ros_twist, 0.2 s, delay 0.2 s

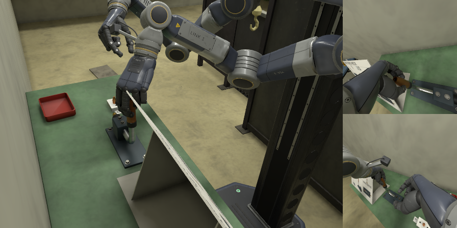R 457 -250 247, -21 68 -70, 95 30 0, 13, tips 15 27 124, 15 66 125, 6 44 74, -10 40 66, -21 39 60. L 509 -67 168, 0 0 -100, -77 -64 0, 15, tips 16 -31 124, 25 -62 126, 5 -61 126, -9 -40 61, -20 -39 55. Base. Camera 720 545 607, -39 -72 -58, -89 45 4

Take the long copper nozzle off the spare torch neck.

right_twist: {linear: {x: -0.002, y: 0.000, z: 0.001}, angular: {x: 0.00, y: 0.00, z: 0.00}}
right_gripper: {position: 0.012}
right_thumb: {thumb_x: 0.000, thumb_y: 0.000, thumb_z: 0.000}
right_index: {index_x: 0.000, index_y: 0.000, index_z: 0.000}
right_middle: {middle_x: 0.000, middle_y: 0.000, middle_z: 0.000}
right_ring: {ring_x: 0.000, ring_y: 0.000, ring_z: 0.000}
right_little: {little_x: 0.000, little_y: 0.000, little_z: 0.000}
left_twist: {linear: {x: -0.002, y: 0.000, z: 0.014}, angular: {x: 0.00, y: 0.00, z: 0.00}}
left_gripper: {position: 0.000}
left_thumb: {thumb_x: 0.000, thumb_y: 0.000, thumb_z: 0.000}
left_index: {index_x: 0.000, index_y: 0.000, index_z: 0.000}
left_middle: {middle_x: 0.000, middle_y: 0.000, middle_z: 0.000}
left_ring: {ring_x: 0.000, ring_y: -0.002, ring_z: -0.005}
left_little: {little_x: -0.001, little_y: -0.002, little_z: -0.006}
cmd_vel: {linear: {x: 0.000, y: 0.000}, angular: {z: 0.00}}
